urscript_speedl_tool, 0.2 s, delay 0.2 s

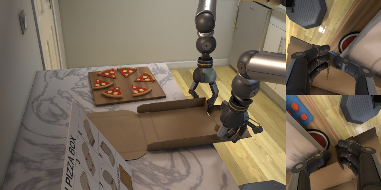R 255 630 1010, 4 98 -20, 95 -10 -31, 19, tips 0 -18 142, 23 19 144, 0 19 144, -23 22 145. L 293 630 780, -3 98 20, -81 10 -58, 8, tips 0 10 138, 23 -16 143, 0 -16 143, -23 -18 144. Base. Camera 667, 1 51 86, 100 -1 0

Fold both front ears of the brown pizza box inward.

speedl(in_tool([-0.001, 0.001, -0.001, -0.01, 0.01, 0.07]), a=5) # right
rq_move(235) # right
set_thumb([0.000, -0.036, 0.020]) # right
set_index([0.000, 0.013, 0.012]) # right
set_middle([0.000, 0.011, 0.010]) # right
set_ring([0.000, 0.019, 0.013]) # right
speedl(in_tool([-0.002, 0.001, -0.001, 0.02, 0.02, -0.06]), a=5) # left
rq_move(229) # left
set_thumb([0.000, 0.025, 0.007]) # left
set_index([0.000, -0.011, 0.004]) # left
set_middle([0.000, -0.012, 0.002]) # left
set_ring([0.000, -0.016, 0.005]) # left
set_base([0.000, 0.000, 0.00])
